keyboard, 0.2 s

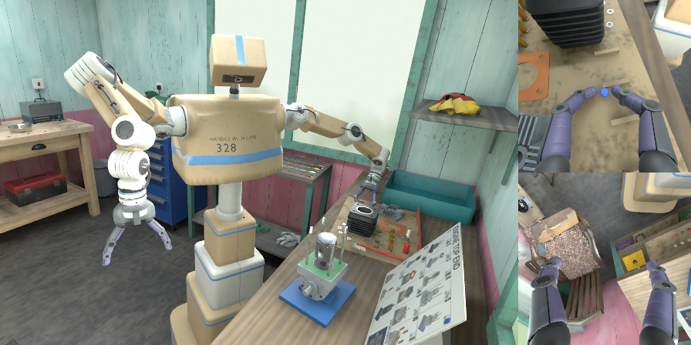R -277 476 629, 0 100 0, 88 0 48, 126, tips 0 -74 146, 0 74 147. L 529 640 1268, -42 73 -54, -80 -1 61, 20, tips 0 18 146, 0 -18 147. Base. Camera 1519, 2 36 93, 100 -6 0

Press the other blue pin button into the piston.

L> f1 x1
